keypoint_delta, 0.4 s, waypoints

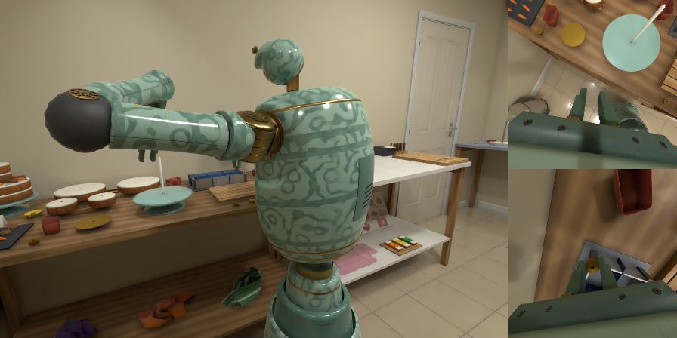R -112 300 1402, -1 100 0, 86 1 -50, 24. L -322 114 697, -33 92 23, 75 10 65, 22. Base. Camera 1222, -1 22 97, 100 3 0

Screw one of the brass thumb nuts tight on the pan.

R501500500528500495468499502 L500500499 B500500500
